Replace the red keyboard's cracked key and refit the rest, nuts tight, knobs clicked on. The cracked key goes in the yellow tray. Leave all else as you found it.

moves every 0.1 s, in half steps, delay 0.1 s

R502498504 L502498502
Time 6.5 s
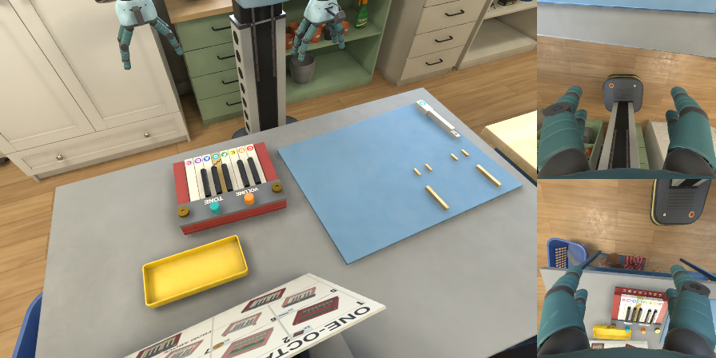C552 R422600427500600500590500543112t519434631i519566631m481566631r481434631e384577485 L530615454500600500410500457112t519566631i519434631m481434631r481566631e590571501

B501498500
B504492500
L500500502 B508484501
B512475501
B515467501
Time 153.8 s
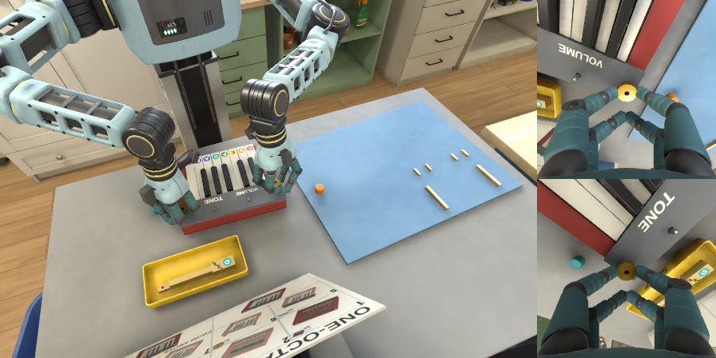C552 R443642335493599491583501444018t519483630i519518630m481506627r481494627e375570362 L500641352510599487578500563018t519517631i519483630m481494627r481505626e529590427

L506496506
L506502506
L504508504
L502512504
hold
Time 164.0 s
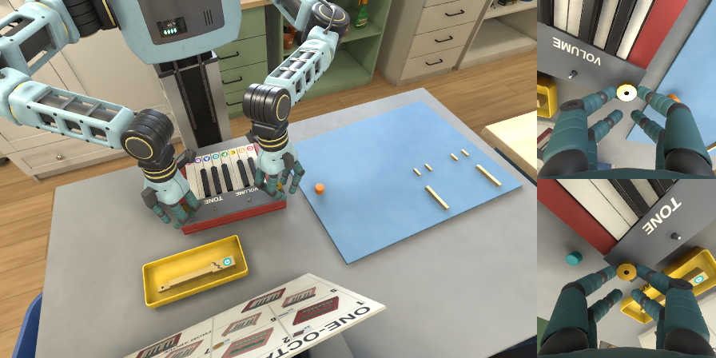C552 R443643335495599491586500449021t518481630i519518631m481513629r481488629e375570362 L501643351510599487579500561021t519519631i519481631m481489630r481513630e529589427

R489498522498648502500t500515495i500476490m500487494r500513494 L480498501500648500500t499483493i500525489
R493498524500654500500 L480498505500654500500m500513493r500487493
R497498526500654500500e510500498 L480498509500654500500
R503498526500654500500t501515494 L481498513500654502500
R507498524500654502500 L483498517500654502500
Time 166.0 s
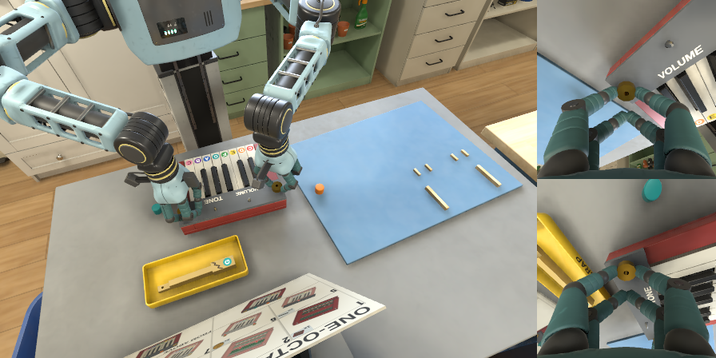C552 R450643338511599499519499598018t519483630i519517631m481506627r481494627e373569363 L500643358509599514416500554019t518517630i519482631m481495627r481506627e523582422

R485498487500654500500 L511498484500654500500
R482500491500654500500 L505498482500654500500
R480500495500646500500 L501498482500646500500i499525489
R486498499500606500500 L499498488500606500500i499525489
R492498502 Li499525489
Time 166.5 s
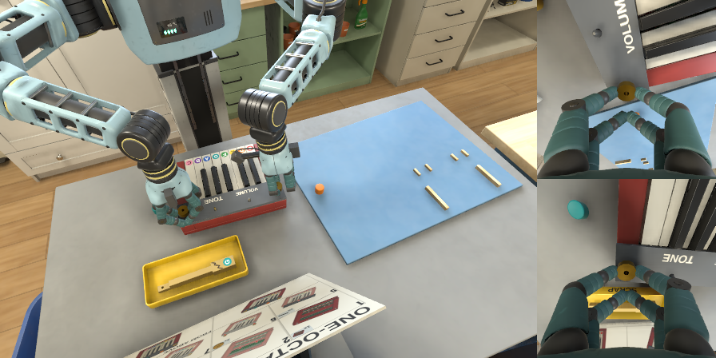C552 R447643335504599490596499527018t519483630i519517631m481506627r481494627e374567363 L502643354517599498511500599018t518517630i519483631m481495627r481506627e526579424

L500498500i498525489
Li498525488
Li498525489
Ri501476489 Li498525488
R500500502500498502500t500507497i501487495m500494497r500506497 L500498504500496500500t500492497i499513495m500507497r500493497
R502500502500492502500t500501500i500500501m500499500r500499500 L502498504500492500500t500501500i500501500m500501500r500501500
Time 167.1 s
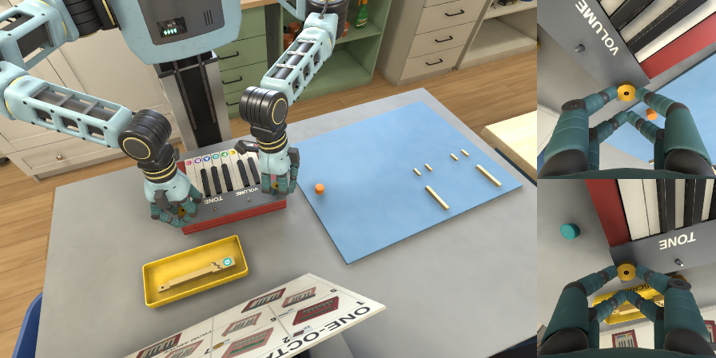C552 R445643335501599489600499502018t519483630i519517631m481506627r481494627e374567363 L502643353516599494535500594018t518517630i519483631m481495627r481506627e528579425

R506498504500462500500t500498500i500502500m500502500r500498500e502496500 L502498508500464500500t500502500i500498500m500498500r500502500
R512498507500418500500t500496500i500504500m500504500r500496500 L501498514500418500500t500504500i500496500m500496500r500504500
R516496509500378500500m500504500 L499498520500378500500t500504500i500496500m500496500r500503500
R519496513498356500500 L497496522500356500500
R517496517500348500500m500505501r500495501 L493496522500348500500t500501500i500499500m500493501r500506501
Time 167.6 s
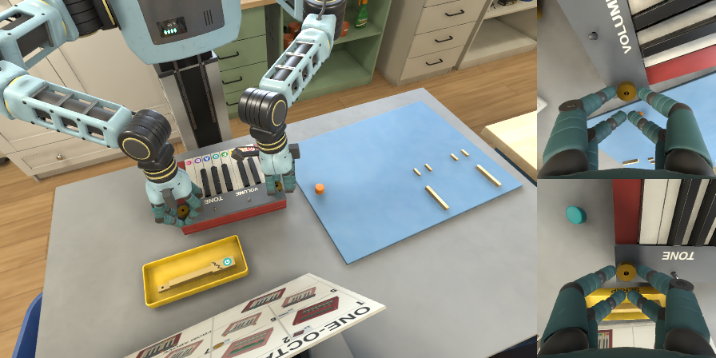C552 R447643335505599490592500539026t519479630i519521631m481509627r481491627e374567363 L503643354516599500498500600027t518521631i519478631m481492627r481510628e526579423

R513498521500346498500m500509502r500491502e498508500 L489498522500346500500m500490502r500508502
R509496520500346498500t500500501i500501500m500510503r500490503 L485498519500346500500m500490503r500509502
R505498524500346498500m500509503r500492503 L483498515500346500500m500492502r500507502
R499498524498346500500r500494502 L482498511500346500500m500494502r500505502
R495498524498346500500 L482500505500346500500
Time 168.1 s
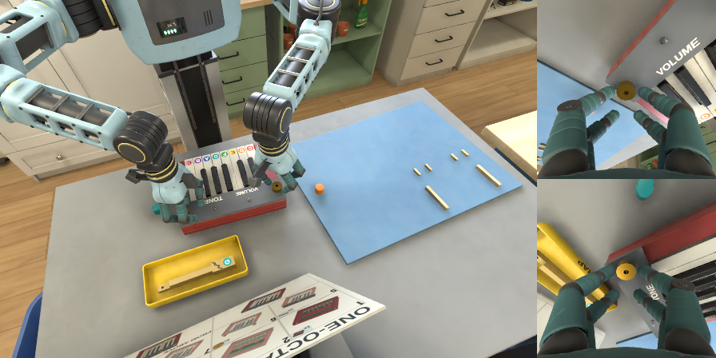C552 R450643339511599500507499600028t519478631i519522631m481519630r481481630e373569363 L500642358507599515410500543029t518522631i519477631m481482630r481519630e523582422

R491498522500346500500t500499500m500502500 L482500501500346500500r500502501e506522506
R487498519500346500500 L480500497500346500500
R483500517500346500500m500501500 L482500493500346500500
R479500513500346500500e512500499 L486498489500346500500
R480498507500346500500 L491498486500348500500
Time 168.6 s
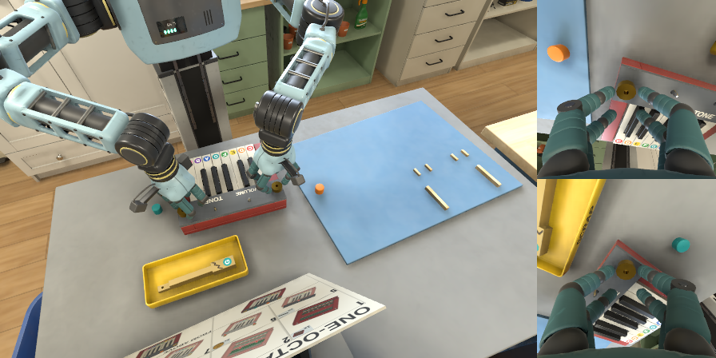C552 R448643343505599510413499550029t519477631i519522631m481522631r481478631e374571362 L495643358490599513422500438029t518522631i519477631m481478631r481522631e525585424

R478498501500346500500 L493498484500346500500
R480498497500346500500 L497498482500346502500
R480498493500346500500 L501498482500346502500
R482498489500346500500 L507498484500346502500
R487498485500346500500e510494498 L511500486500346500500
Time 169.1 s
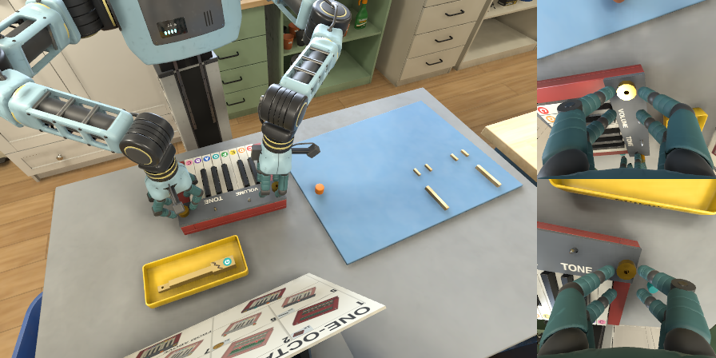C552 R443643343493599509417500444029t519477631i519522631m481522631r481478631e376571362 L494642353484599497521500402029t518522631i519477631m481478631r481522631e530588427

R491498482500346500500 L515500489500346500500
R497498480500346500500 L516500491500346500500
R499500480500346500500 L520500495500346500500
R505502480498346500500 L520500499498346500500
R509502484498346500500 L520500505498346500500
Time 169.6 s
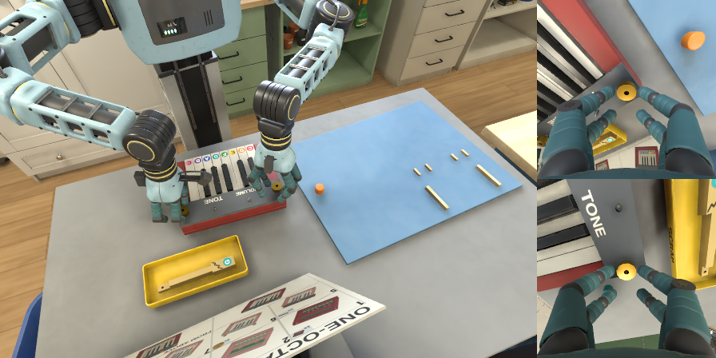C552 R441643338489599498514500401029t519477631i519523631m481522631r481478631e376570362 L497643350496599485597500476029t518522631i519477631m481478631r481522631e531589429

R515502487498346500500e500496500 L520500509498346500500
R512500491500374502500 L516500509500374500500
R508498494500422500500 L510500506500420500500
R504498500500464500500
hold
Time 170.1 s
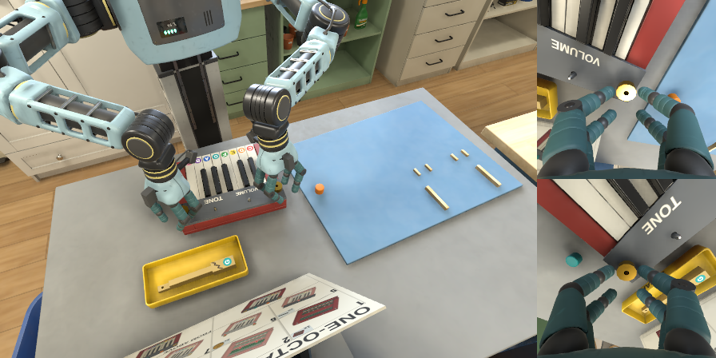C552 R443643335495599490590500455029t519477631i519523631m481522631r481478631e375570362 L501643351511599488574500567029t518522631i519477631m481478631r481522631e528590427

hold
hold
R500498502500502500500t500505500i500495500m500495500r500505500 Lt500495501i500505500m500505500r500494500
L502500504498502500500t500491501
R500500502500504502500t500505500i500495500 Lt500496500i500505500
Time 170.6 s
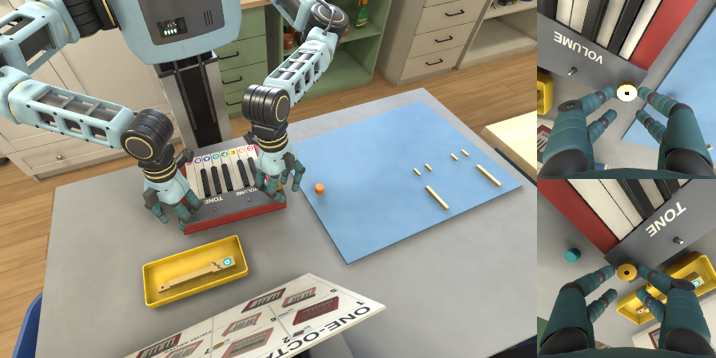C552 R443643335496599490592499460026t519479631i519521631m481521631r481480631e374570362 L501643351512599489571500570025t518520631i519479631m481480631r481520631e528590427

R500500502500506502500t499500500i500501500m500495500r500505500 L500500504498504500500t500501500i500501500m500505500r500495500
R500500502500508502500m500495500r500504500 L498500502500508500500t500497499i500503499m500501500r500498499
R500500502500516500500t500507498i500490497m500492498r500508498 L498500502500518500500t500490497i500512496m500509497r500490496
R494498506500556500500t500513495i500480492m500485493r500515493 L494498500500556500500t500483494i500520492m500517492r500482492
R489498512500600500500t500518493i500474489m500480489r500520489 L488498497500600500500t500481492i500526488m500522489r500478489
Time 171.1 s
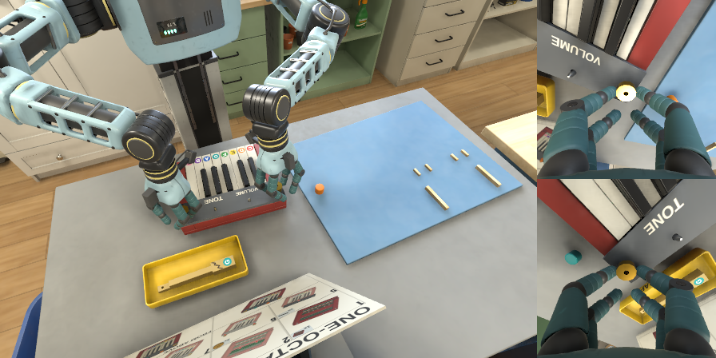C552 R443643335494599490588500453022t518481631i519519631m481513630r481487630e375570362 L501643351511599487576500565021t518518631i519480631m481487630r481512630e529590427

R487498517500634500500t500512495i500483493m500491495r500509495 L482498497500634500500m500516492r500484492
R489498522498648500500t500513495i500481493m500493497r500507497 L480498499500648500500
R495498524498654500500t501515494i500479491m500492496r500509496 L478498505500654500500
R499498524500656500500t501516494i500477490m500489495r500511495e510500498 L478498509500654502500i500525489
R503498524500656500500 L481498513500654502500
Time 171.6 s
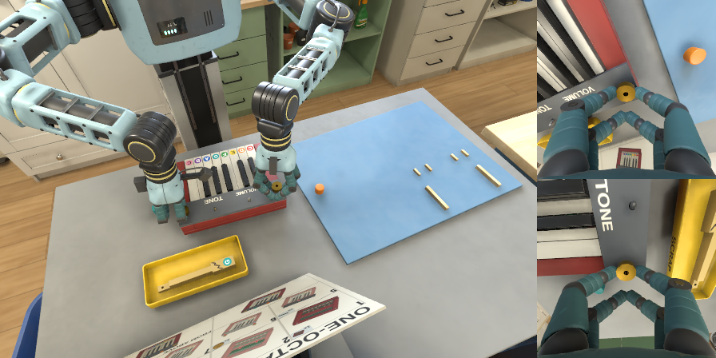C552 R441643338489599499512500401020t518482631i519518631m481506627r481494627e376571362 L497643350496599484597500474019t518516631i519481631m481493627r481505627e531589429

R507498522500654500500 L483498517500654502500
R511498520500654500500m500489494 L487498521500654500500
R515498519500654500500 L491498526500654500500
R517498515500654500500 L495498526500654500500
R522498511500654500500e500496500 L501498526500654500500
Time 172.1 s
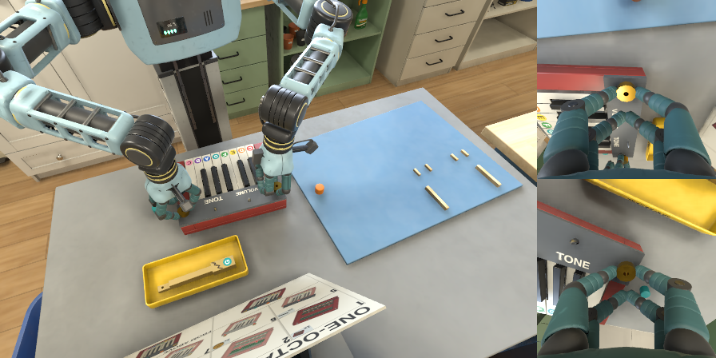C552 R443644343494599510416500446019t519482630i519517631m481506627r481494627e376571362 L494643353484599497519500402019t518517631i519482631m481493627r481505627e530588428

R522498505500654500500 L505498526500654500500
R522498501500654500500 L511498524500654500500
R520498497500654500500 L515498521500654500500
R520498491500654500500 L517498519500654500500
R517498487500654500500 L519498513500652498500
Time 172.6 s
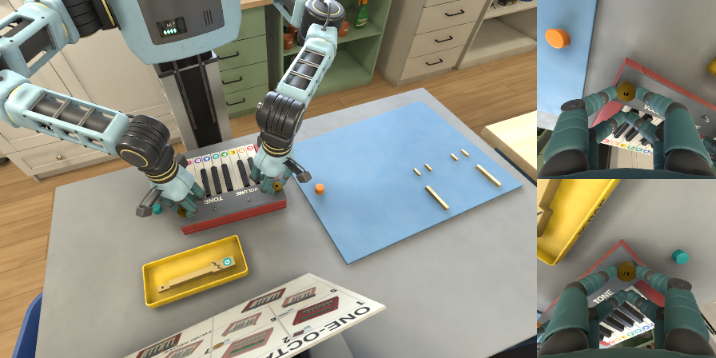C552 R448644343506599510414500551019t519483630i519518631m481506627r481494627e374571362 L495643358490599513420500440019t518517631i519482631m481493627r481505627e525585424

R513498485500654500500 L522498509500652498500
R509498482500654500500e502488500 L522498503500654498500
R505498480500654500500 L522498499500654500500
R499498480500654500500 L520498495500654500500
R495498482500654500500 L518498491500654500500
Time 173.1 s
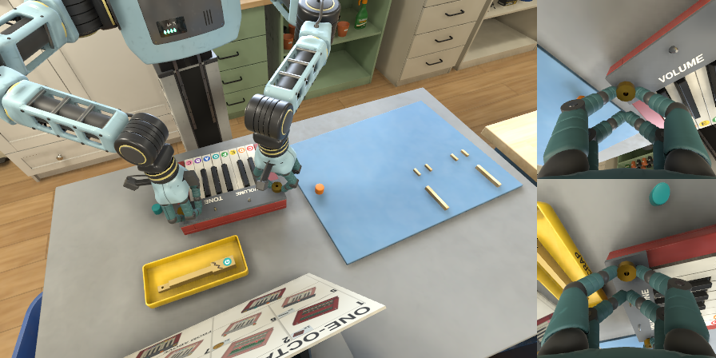C552 R450644339511599499508500600019t519483630i519518631m481506627r481494627e373569363 L500643358508599515410500544019t518517631i519482631m481493627r481505627e523582422

R491498484498654500500 L515498487500654498500
R487498485498654500500i501476489e512490499 L511498484500654498500
R482498489500654500500e514488499 L507498482500654500500
R482498493500646500500 L503498482500646500500
R486498497500606500500 L501498488500604500500
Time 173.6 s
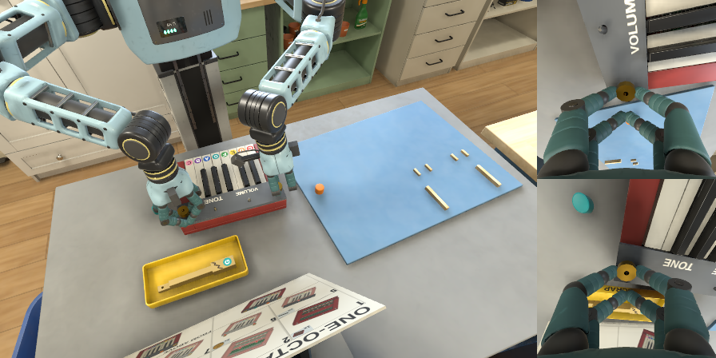C552 R447644335504599490593500537019t519483630i519518631m481506627r481494627e374567363 L503643355517599499500500600019t518517631i519482631m481493627r481505627e526580424

L500498494500556500500
L500498500
L500498502
hold
R502498502500500500500t499515494i501476489
Ri501476489
Ri501476489
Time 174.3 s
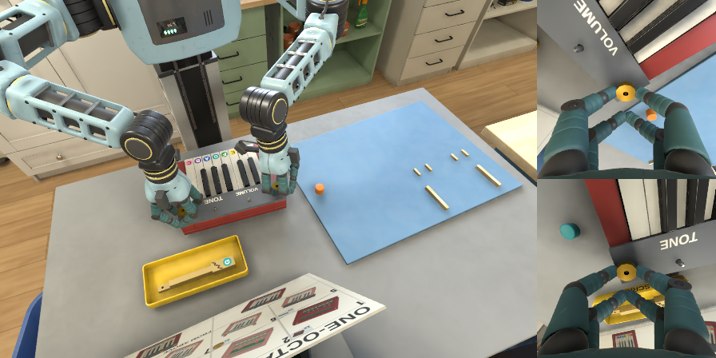C552 R445644335500599489600500502019t518483630i519518631m481506627r481494627e375566363 L502643353516599494535500594019t518517631i519482631m481493627r481505627e528579425

R502498500500496500500t500508497i501488495m500495497r500505497 L500498502500498500500t500491497i500513495m500506497r500494497
R502498500500490500500t501500500i500500501m500501500r500501500 L502498504500492500500t501500500i500499500m500499500r500499500
R506498502500462500500t501498500i500502500m500502500r500498500 L502498508500462500500t500502500i500498500m500498500r500502500
R512496505500418500500t500496500i500504500m500504500r500496500 L501498514500418500500t500504500i500496500m500496500r500504500
R518496509500378500500i500504499r500496500 L499496518500378500500t500505500i500496500m500496500r500505500
R519496513500356500500 L497496522500356500500i500497500
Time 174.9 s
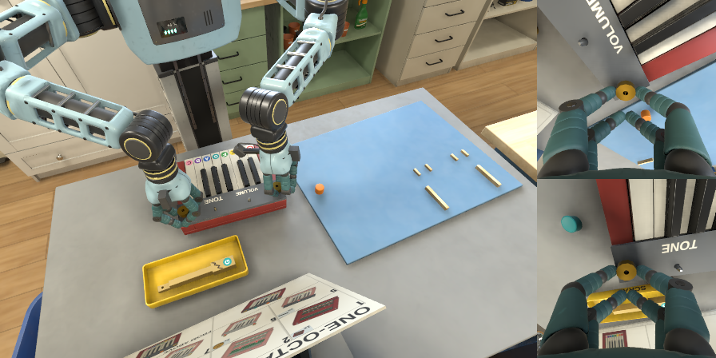C552 R446643334502599489598500520024t519480631i519520631m481508627r481493627e375567363 L503643354516599497516500599024t519519631i519479631m481491627r481506627e527579424

R515496519500348500500i500501500m500507502r500493502e496508500 L493496524500348500500t500502500i500501500m500493502r500510502
R513496521500346500500m500509503r500491503e498506500 L489498522500346500500i500501500m500492503r500511503
R509498522498346498500m500510503r500490503e498506500 L485498519500346500500m500491503r500510503
R505500524500346500500r500492502 L483500515500346500500r500507502
R499500524500346500500m500505501 L482500511500346500500m500496501
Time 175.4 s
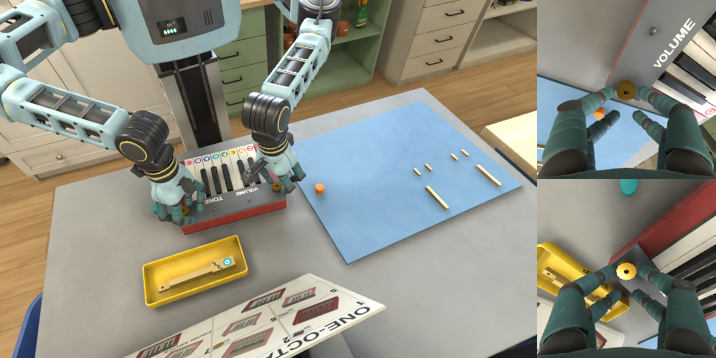C552 R450643338511599497529500596029t519478631i519523631m481517629r481483630e373568363 L501643358510599513421500561029t519522631i519477631m481482630r481518630e523581422

R495498524500346500500m500503501r500497501 L482498505500346500500r500503501
R491498522500346498500 L482498501500346500500
R487498519500346498500 L480498497500348500500m500499500
R483498517500346500500r500499500e510504498 L482500493500348500500
R480498511500346500500e514500497 L487498487500346500500e515520513
